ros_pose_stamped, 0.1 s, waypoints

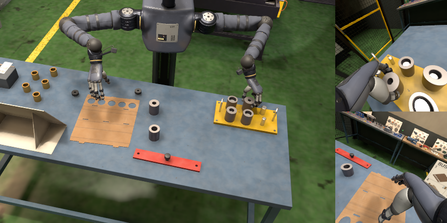R 523 -306 195, 5 29 -96, 98 -18 0, 96, tips 15 -12 123, 21 106 124, 4 106 125, -13 107 122, -28 104 102. L 463 457 83, 19 -19 -96, -68 -73 2, 48, tips 16 -14 125, 24 -76 125, 7 -78 126, -10 -43 56, -22 -41 51. Base. Camera 1790 -55 1371, -69 4 -72, 0 100 5
right_pose: {position: {x: 0.5234, y: -0.3059, z: 0.1948}, orientation: {x: -0.759, y: -0.635, z: -0.113, w: 0.094}}
right_gripper: {position: 0.0960}
right_thumb: {thumb_x: 0.0150, thumb_y: -0.0120, thumb_z: 0.1231}
right_index: {index_x: 0.0211, index_y: 0.1057, index_z: 0.1242}
right_middle: {middle_x: 0.0040, middle_y: 0.1062, middle_z: 0.1253}
right_ring: {ring_x: -0.0125, ring_y: 0.1068, ring_z: 0.1216}
right_little: {little_x: -0.0282, little_y: 0.1044, little_z: 0.1022}
left_pose: {position: {x: 0.4626, y: 0.4568, z: 0.0829}, orientation: {x: 0.923, y: -0.360, z: 0.124, w: 0.057}}
left_gripper: {position: 0.0478}
left_thumb: {thumb_x: 0.0160, thumb_y: -0.0143, thumb_z: 0.1246}
left_index: {index_x: 0.0244, index_y: -0.0760, index_z: 0.1255}
left_middle: {middle_x: 0.0065, middle_y: -0.0780, middle_z: 0.1258}
left_ring: {ring_x: -0.0099, ring_y: -0.0430, ring_z: 0.0561}
left_little: {little_x: -0.0217, little_y: -0.0414, little_z: 0.0507}
base: {forward: 0.0000, left: 0.0000, turn_left: 0.000}

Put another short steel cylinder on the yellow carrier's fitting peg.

right_pose: {position: {x: 0.5220, y: -0.3073, z: 0.1952}, orientation: {x: -0.758, y: -0.635, z: -0.114, w: 0.094}}
right_thumb: {thumb_x: 0.0149, thumb_y: -0.0119, thumb_z: 0.1231}
right_index: {index_x: 0.0211, index_y: 0.1056, index_z: 0.1243}
right_middle: {middle_x: 0.0039, middle_y: 0.1062, middle_z: 0.1253}
right_ring: {ring_x: -0.0126, ring_y: 0.1067, ring_z: 0.1216}
right_little: {little_x: -0.0282, little_y: 0.1043, little_z: 0.1022}
left_pose: {position: {x: 0.4612, y: 0.4552, z: 0.0745}, orientation: {x: 0.923, y: -0.360, z: 0.123, w: 0.057}}
left_gripper: {position: 0.0334}
left_thumb: {thumb_x: 0.0215, thumb_y: -0.0580, thumb_z: 0.1105}
left_index: {index_x: 0.0218, index_y: -0.0545, index_z: 0.1203}
left_middle: {middle_x: 0.0051, middle_y: -0.0551, middle_z: 0.1182}
left_ring: {ring_x: -0.0100, ring_y: -0.0429, ring_z: 0.0558}
left_little: {little_x: -0.0214, little_y: -0.0414, little_z: 0.0507}
